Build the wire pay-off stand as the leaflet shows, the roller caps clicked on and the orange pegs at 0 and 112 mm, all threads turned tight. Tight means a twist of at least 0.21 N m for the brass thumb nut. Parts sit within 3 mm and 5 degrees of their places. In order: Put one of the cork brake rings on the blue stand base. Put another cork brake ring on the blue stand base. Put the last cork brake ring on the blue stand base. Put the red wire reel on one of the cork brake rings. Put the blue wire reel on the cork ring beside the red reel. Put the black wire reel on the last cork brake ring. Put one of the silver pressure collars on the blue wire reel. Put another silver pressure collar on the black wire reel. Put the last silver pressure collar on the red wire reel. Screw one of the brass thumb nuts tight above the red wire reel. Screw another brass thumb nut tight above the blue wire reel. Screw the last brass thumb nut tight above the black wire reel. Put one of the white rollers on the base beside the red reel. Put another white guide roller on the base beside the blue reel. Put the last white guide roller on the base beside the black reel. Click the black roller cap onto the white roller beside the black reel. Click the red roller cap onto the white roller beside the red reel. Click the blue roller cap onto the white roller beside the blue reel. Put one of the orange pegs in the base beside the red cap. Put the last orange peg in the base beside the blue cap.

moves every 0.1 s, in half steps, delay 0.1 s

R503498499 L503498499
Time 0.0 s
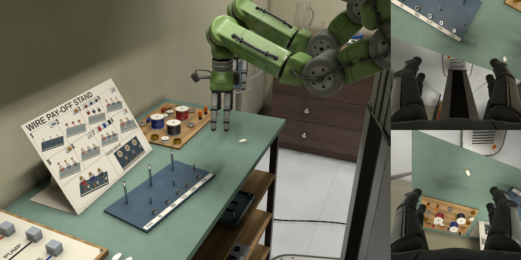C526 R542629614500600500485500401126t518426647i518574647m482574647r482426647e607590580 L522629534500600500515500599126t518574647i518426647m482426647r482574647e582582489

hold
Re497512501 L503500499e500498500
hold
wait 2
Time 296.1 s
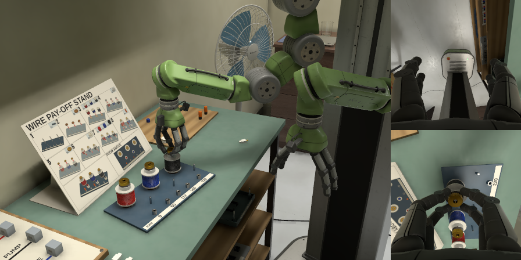C526 R481663547500600500590500455016t518484646i518516647m482516647r482484646e555616563 L569644472500600500426500567126t518574647i518426647m482426647r482574647e640596498

R502498501499442502500
R502498501499478502500
R504498501500496500500
hold
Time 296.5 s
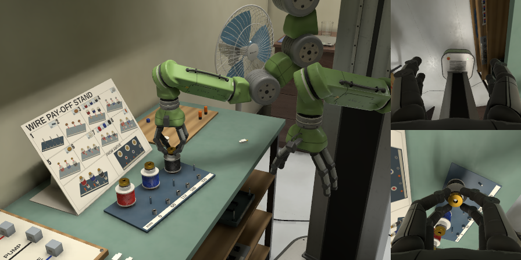C526 R481663547499600500598500481016t518484646i518516647m482516647r482484646e555617563 L569644472500600500426500567126t518574647i518426647m482426647r482574647e640596498

hold
Rt500502500i500497500m500497500r500502500
Rt500505500i500495500m500495500r500505500
Ri500495500
Rt500505500i500495500m500495500r500505500
Rt500505500i500495500m500495500r500499500
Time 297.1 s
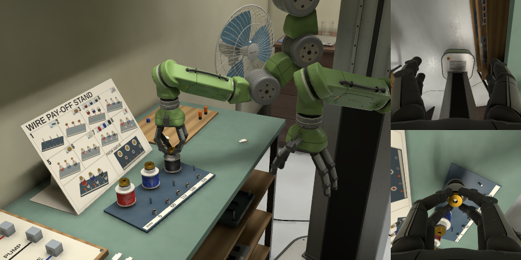C526 R481663547500600500598500481008t518488646i518512647m482512647r482487647e555617563 L569644472500600500426500567126t518574647i518426647m482426647r482574647e640596498

Rt500501500i500495500m500495500
Rt500499500i500495500m500500499
Rt500504498i500496498m500495498r500507498
Rt500509496i500492495m500489495r500514495
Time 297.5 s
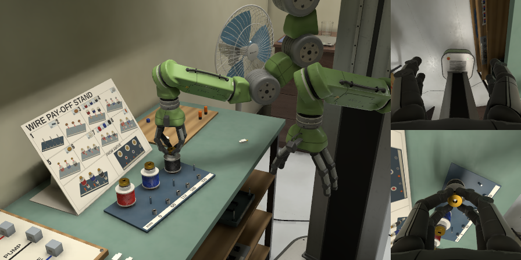C526 R481663547500600500598500481002t518489647i518507647m482510647r482486647e555617563 L569644472500600500426500567126t518574647i518426647m482426647r482574647e640596498

Rt500513494i500487492m500484492r500519492
R502498501500508500500i500486492m500484492
R502498501500544500500t499508497i500489495m500487494r500512495
R502496501500582500500t499505498i500492496m500490496r500509496
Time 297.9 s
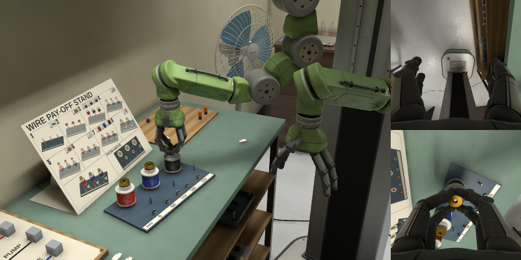C526 R481663547500600500597500474000t519493645i518505645m482507645r482492645e555617563 L569644472500600500426500567126t518574647i518426647m482426647r482574647e640596498

R502496501500600500500t499505498i500491496m500489496r500509496e500492500
R504496501500604500500t499507497i500489495m500487494r500512495
R504496501502604501500t499508496i500488494m500486493r500513494
R503498503502604501500i500488494m500486493r500514494
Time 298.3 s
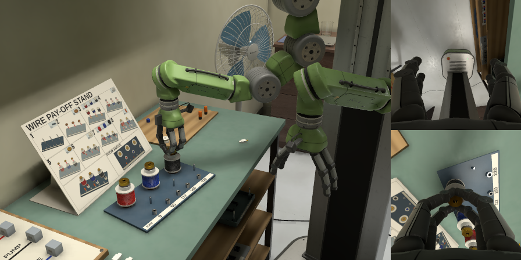C526 R481663547500600500546500411000t519495645i518504645m482506645r482493645e556614563 L569644472500600500426500567126t518574647i518426647m482426647r482574647e640596498

R503496503500604500500i500488494
R503496503500604500500
R504496501500604500500e500490500
R504496501500604500500
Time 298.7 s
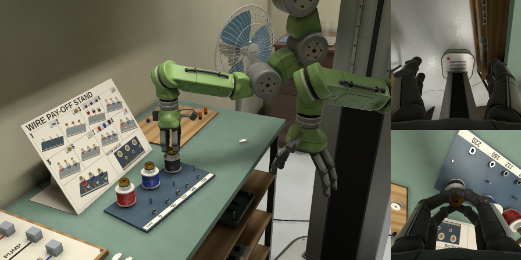C526 R481664547500600501480500402000t519496644i518504645m482506645r482494645e556612563 L569644472500600500426500567126t518574647i518426647m482426647r482574647e640596498

R504496501500602500500
R506496502500604500500
R506496502500604500500
R504496501500604500500
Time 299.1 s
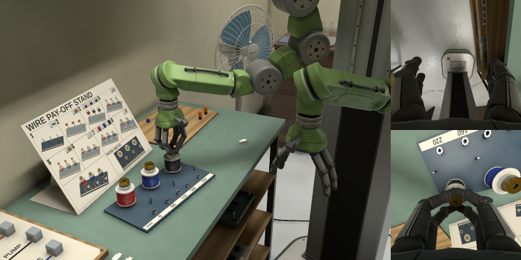C526 R481664547500600500412501453000t519496644i518504645m482505645r482495645e556608563 L569644472500600500426500567126t518574647i518426647m482426647r482574647e640596498

R506496502500604500500e500488500
R506496502500604500500
R504496501500604500500
R504496501500602500500
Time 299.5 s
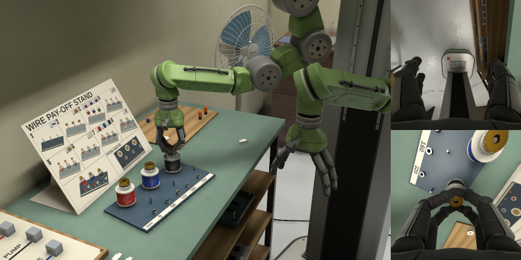C526 R481664547501600500402501518000t519496644i518504645m482505645r482495645e556606563 L569644472500600500426500567126t518574647i518426647m482426647r482574647e640596498

R506496502502604501500
R506496502502604501500e502490501
R506496502500604500500
R506496500500604500500
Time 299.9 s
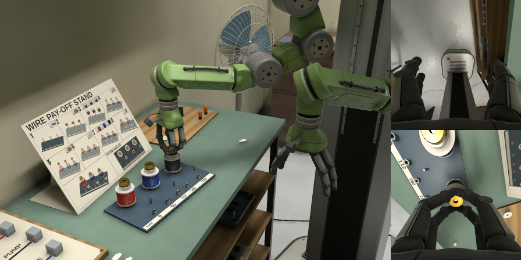C526 R481664547501600500443500582000t519496644i518504645m482505645r482495645e556603563 L569644472500600500426500567126t518574647i518426647m482426647r482574647e640596498

R506496500500602500500
R506496500500596500500
R504496499500560500500
R504496499500522500500
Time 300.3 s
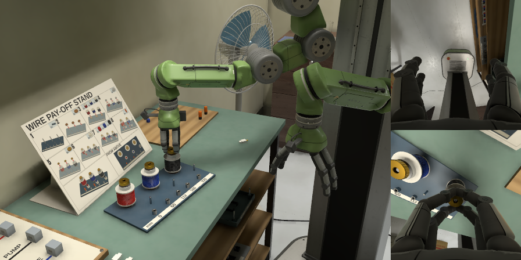C526 R481664547501600499513500599000t519496644i518504645m482505645r482495645e556599564 L569644472500600500426500567126t518574647i518426647m482426647r482574647e640596498

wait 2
Rt499507497
Rt499500499i500496497m500495497r500504497
Rt499488501i500510500m500510500r500491500
R504496499500490500500t499480502i500521502m500520502r500482502
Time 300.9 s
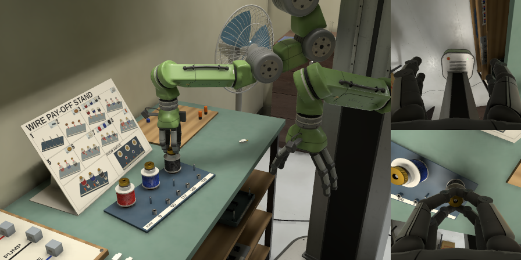C526 R481664548501600500515500599000t519495645i518504645m482505645r482493645e556599564 L569644472500600500426500567126t518574647i518426647m482426647r482574647e640596498

R504496499500456500500t499480502i500522502m500521502r500481502
R504498499500420500500t500486502i500520502m500517502r500483502e500518500 Le498498499
R502498501499402502500t500496500i500508500m500507500r500493500
R502498501500398500500i500501500m500501500r500499500
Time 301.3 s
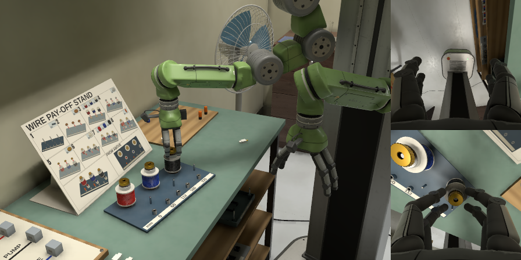C526 R481663547501600500475500597038t518473647i518527647m482526647r482474647e556601563 L569644472500600500426500567126t518574647i518426647m482426647r482574647e640596498

R502500501500400500500
R502500501500400500500
R502498501500400500500
R503498499500400500500
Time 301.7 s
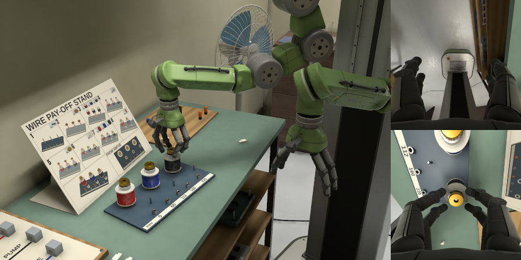C526 R481664547500600500415500553036t518474646i518526646m482526647r482474647e556604563 L569644472500600500426500567126t518574647i518426647m482426647r482574647e640596498

R503498499500400500500
R502498501500400500500e498520499 Le500498500
R502498501500398500500
R502498501500398500500
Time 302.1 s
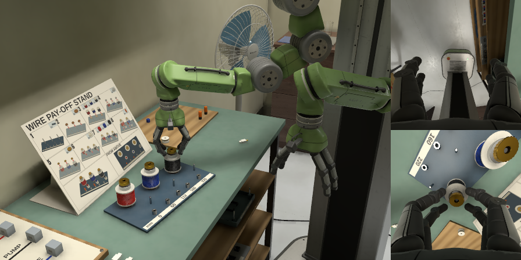C526 R481663547500600501402500481036t518474646i518526646m482526647r482474647e556607563 L569644472500600500426500567126t518574647i518426647m482426647r482574647e640595498

R502500501500400500500
R502498501500400500500
R502498501500400500500
R504498501500400500500
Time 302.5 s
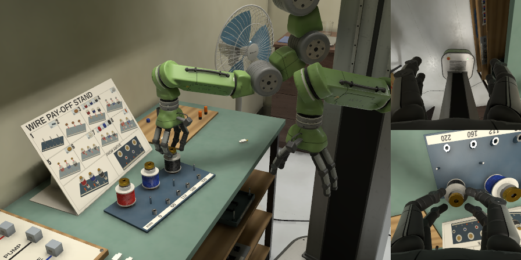C526 R481663547500600500450500413036t518474646i518526646m482526647r482475647e556611563 L569644472500600500426500567126t518574647i518426647m482426647r482574647e640595498

R506498502500398500500
R508498503500398500500
R509498503500400500500e502520501 Le502500501
R509498505500400500500
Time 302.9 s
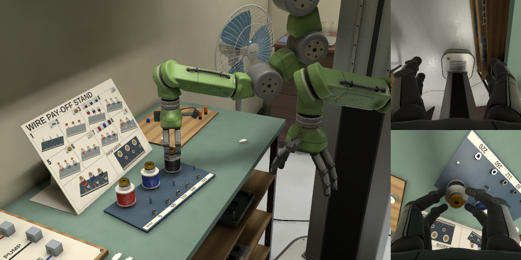C526 R482663548499600500523500403036t518474646i518526646m482526647r482475647e557614564 L569644472500600500426500567126t518574647i518426647m482426647r482574647e640595498

R508500509500400500500
R506498513500400500500
R502498513500398500500
R497498514502398501500
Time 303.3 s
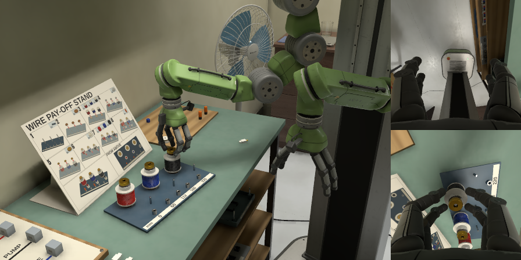C526 R483663550500600499584500446036t518474646i518526646m482526647r482475647e557617564 L569644472500600500426500567126t518574647i518426647m482426647r482574647e640595498

R492498512502400501500
R491500508500406500500
R494498504500442500500
R499498502500480500500
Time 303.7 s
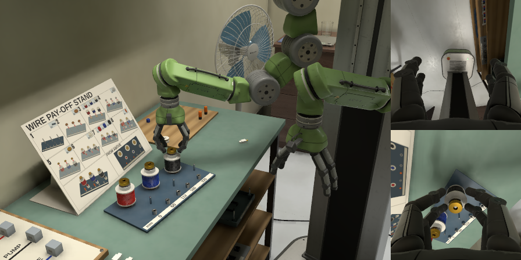C526 R481664552500600500600500503036t518474646i518526646m482526647r482475647e555618564 L569644472500600500426500567126t518574647i518426647m482426647r482574647e640595498

hold
hold
Rm500491500r500509500
Rm500483495r500517495
Rm500483494r500518494
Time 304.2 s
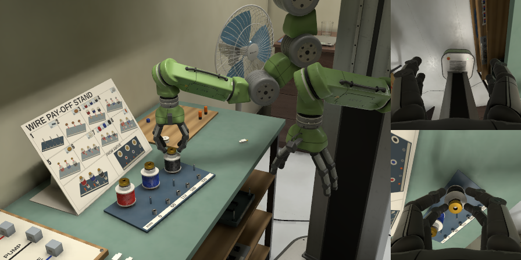C526 R481663552500600500600500506036t518474646i518526646m482522647r482478647e555618564 L569644472500600500426500567126t518574647i518426647m482426647r482574647e640595498

Rm500483493r500503500
Rm500483493r500516495
Rr500518493
Rm500485494
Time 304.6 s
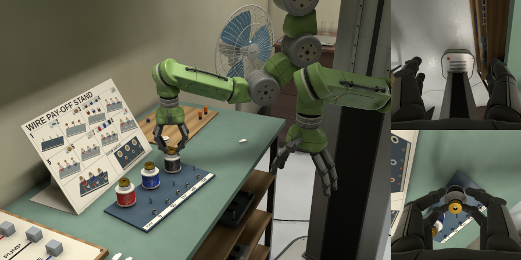C526 R481664552500600500600500506036t518474646i518526646m482518645r482479647e555618564 L569644472500600500426500567126t518574647i518426647m482426647r482574647e640595498

hold
hold
R508496501500530500500
R513496498500560500500m500484493
R513498498500572500500
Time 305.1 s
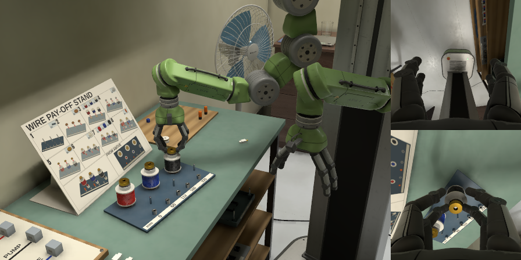C526 R482664552500600500600500491036t518474646i518526646m482518645r482480646e556618564 L569644472500600500426500567126t518574647i518426647m482426647r482574647e640595498

R514498496500574500500
R515496494500574500500e511496499
R513496494500574500500e509500499
R511496493500574500500
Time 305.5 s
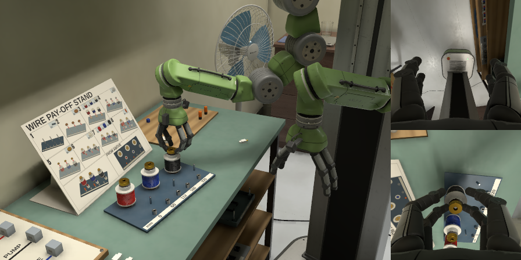C526 R484664551500600500584500446036t518474646i518526646m482518645r482479646e558617564 L569644472500600500426500567126t518574647i518426647m482426647r482574647e640595498

R509496492500574500500
R509496492499574502500
R508496490499574502500
R506496489500574500500
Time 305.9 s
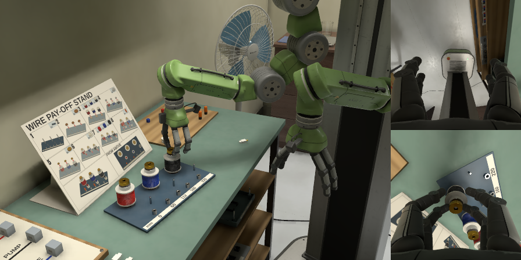C526 R485664549500600500543500410036t518474646i518526646m482519645r482480646e560615564 L569644472500600500426500567126t518574647i518426647m482426647r482574647e640595498

R503496491500574500500
R503496491500574500500
R501496490499574502500
R499498489499574502500
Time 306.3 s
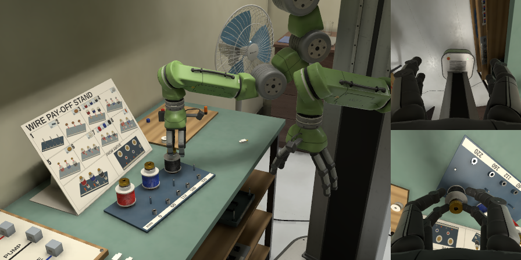C526 R486664547500600501489501401036t518474646i518526646m482520645r482480646e560613564 L569644472500600500426500567126t518574647i518426647m482426647r482574647e640595498

R495496490499574502500
R492498493500576500500
R494498494498576499500
R494498494500574500500
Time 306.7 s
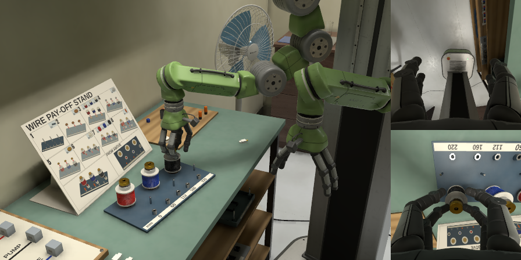C526 R485663544500600501438501421036t518474646i518526646m482520645r482481646e559610563 L569644472500600500426500567126t518574647i518426647m482426647r482574647e640595498

R493498496499574502500e491494497
R492498497499574502500e492496497
R494498498500570500500e492496497
R498498499500544500500
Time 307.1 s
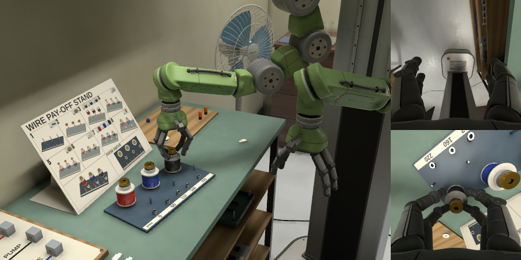C526 R483663543500600500406500465036t518474646i518526646m482520645r482481646e557608562 L569644472500600500426500567126t518574647i518426647m482426647r482574647e640595498

hold
hold
R503498497
Rm500486495r500512496
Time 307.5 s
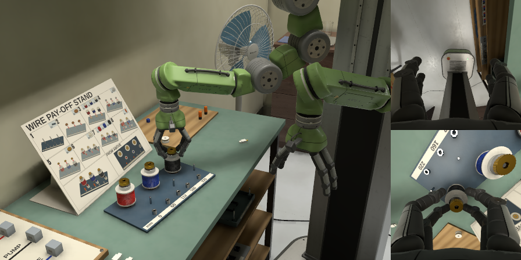C526 R482663543500600501401501484036t518474646i518526646m482520645r482481645e556607562 L569644472500600500426500567126t518574647i518426647m482426647r482574647e640595498

Rm500495499r500504499
R503492497i500501500m500501500r500499500
R503474499t500498500i500502500m500501500r500499500
R503456503t500497500i500503500m500501500r500499500
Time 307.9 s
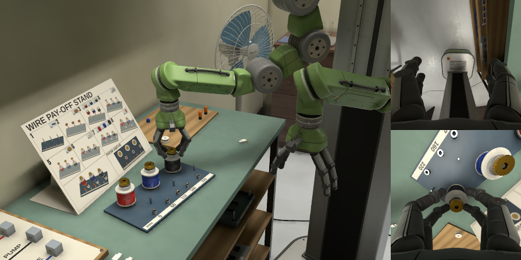C526 R482661543500600500401500484037t518474646i518527646m482522645r482480646e556607562 L569644472500600500426500567126t518574647i518426647m482426647r482574647e640595498

R502456520500492500500t500496500i500503500m500503500r500497500
R499468540500482500500t500498500m500506500r500492500
R495496564500472500500m500506501
R492520582500466500500m500505501r500494500
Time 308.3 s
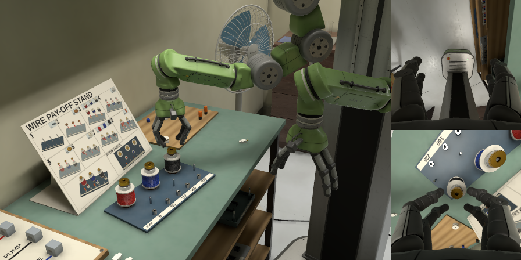C526 R481655551500600500404500472043t518470646i518529646m482526646r482474646e556605564 L569644472500600500426500567126t518574647i518426647m482426647r482574647e640595498

R490532587501464498500r500497501
R490532587502464501500
R491534588502464501500
R493534589502464501500
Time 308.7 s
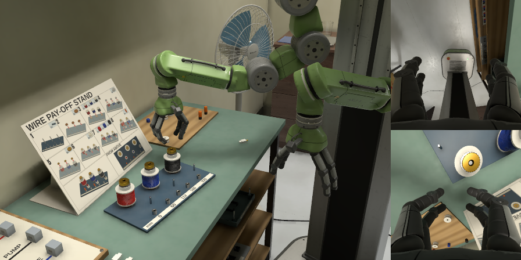C526 R479662568500600500413500450043t518470646i518529646m482529646r482471647e555609567 L569644472500600500426500567126t518574647i518426647m482426647r482574647e640595498

R493534589502464501500
R491532588501464503500
R492530582501466503500
R494528574502470501500
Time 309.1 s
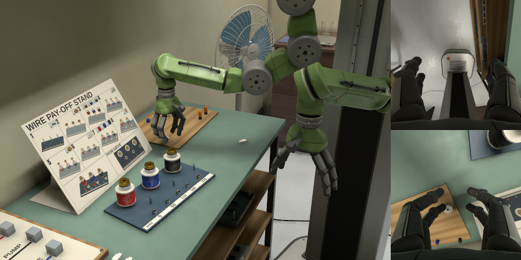C526 R476669587500600500430500429043t518470646i518529646m482529646r482471647e552612572 L569644472500600500426500567126t518574647i518426647m482426647r482574647e640595498

R497520554502478501500
R499512535502484501500
hold
R501498504
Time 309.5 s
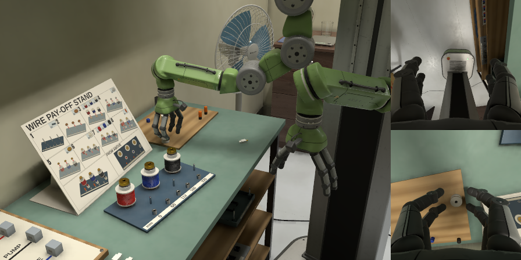C526 R475674597501600500442501419043t518470646i518529646m482529646r482471647e549614576 L569644472500600500426500567126t518574647i518426647m482426647r482574647e640595498

hold
hold
hold
R503514499499500502500t500502500i500497500m500498500r500503499
R503528499t500508498i500488497m500488497r500513496
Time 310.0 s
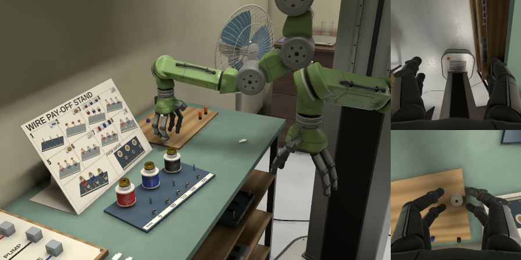C526 R475674597500600501441501419043t518470646i518529646m482529646r482471647e549614576 L569644472500600500426500567126t518574647i518426647m482426647r482574647e640595498

R502530501t500502500i500497500m500497500r500504500
R500520500i500501501m500502501r500498501
R502510501
hold
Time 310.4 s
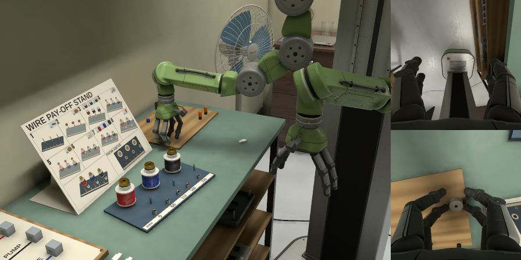C526 R475680597500600500442500419036t518473646i518525646m482526646r482475646e549615576 L569644472500600500426500567126t518574647i518426647m482426647r482574647e640595498

Rm500501500
Ri500501500
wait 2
Rt500504500i500494500m500495500r500505500
hold
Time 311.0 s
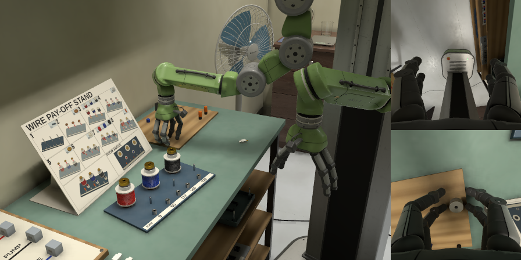C526 R475680597500600500442500419038t518473646i518527647m482527647r482473647e549616576 L569644472500600500426500567126t518574647i518426647m482426647r482574647e640595498

Rt500504500i500494500m500495500r500505500
Rt500504500i500494500m500495500r500505500
Rt500504500i500494500m500495500r500505500
Rt500504500i500494500m500495500r500505500
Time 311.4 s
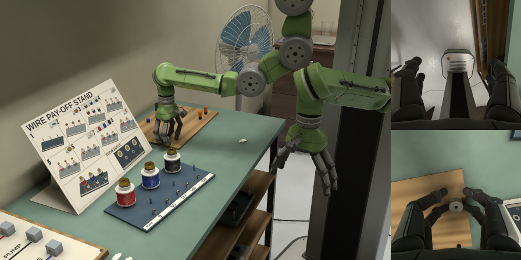C526 R475680597500600500442500419027t518478646i518521647m482522647r482478647e549616576 L569644472500600500426500567126t518574647i518426647m482426647r482574647e640595498

Rt500504501i500494500m500500499r500500499
Rt500504500i500494499m500500499r500500499
Rt500505500i500494499
Rt500506500i500494500
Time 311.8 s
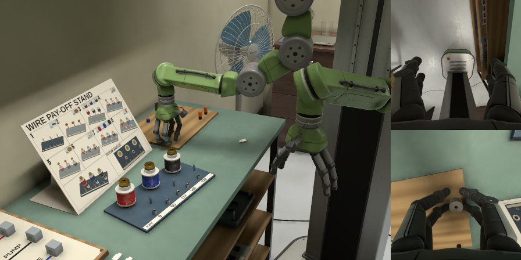C526 R475680597500600500442500419013t518484647i518513647m482522647r482478647e549616576 L569644472500600500426500567126t518574647i518426647m482426647r482574647e640595498

Rt500505500
Rt500505500i500495500
Rt500505500i500495500
Rt500505500
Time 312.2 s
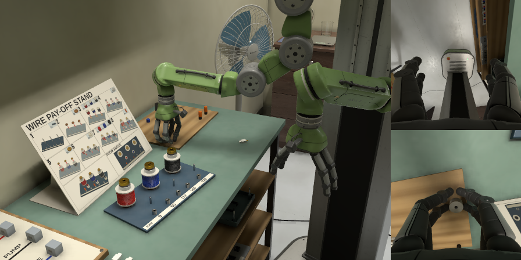C526 R475680597500600500442500419002t518490647i518508647m482522647r482478647e549616576 L569644472500600500426500567126t518574647i518426647m482426647r482574647e640595498

Rt500505500
Rt500504497i500493496m500493498r500507498
Rt500502498i500494497m500494499r500505499
Rt500504498i500492497m500493499r500507499
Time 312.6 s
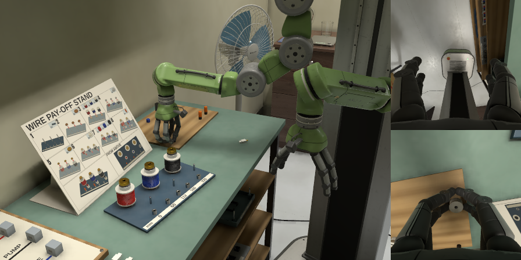C526 R475680597500600500442500419000t518493647i518506647m482522646r482479646e549616576 L569644472500600500426500567126t518574647i518426647m482426647r482574647e640595498

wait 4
Rt500504498i500494497
hold
Rt500503498
Ri500495497
hold
Ri500495498
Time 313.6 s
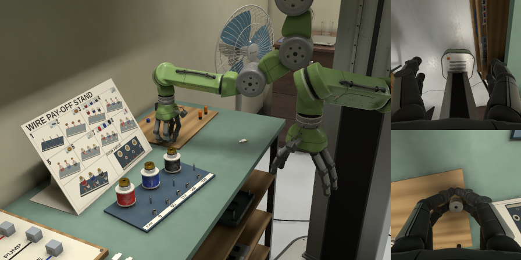C526 R475680597500600500442500419000t518492646i518505646m482521647r482479647e549616576 L569644472500600500426500567126t518574647i518426647m482426647r482574647e640595498

Ri500495498
hold
Ri500495498
Rt500503499
hold
hold
hold
Ri500496498
Rt500502498
hold
hold
hold
Rt500503499
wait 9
R503488499t500502499
R503472499
R502448494
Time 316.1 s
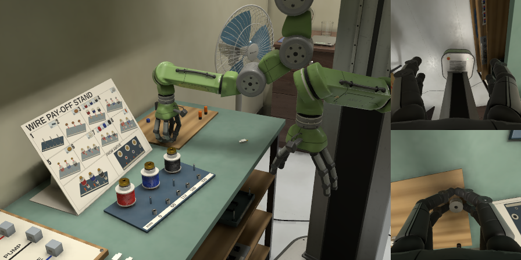C526 R475678597500600500441500419000t518492646i518505646m482521647r482479647e549615576 L569644472500600500426500567126t518574647i518426647m482426647r482574647e640595498

R501426485
R500426462
R498444432498500499500
R497464408
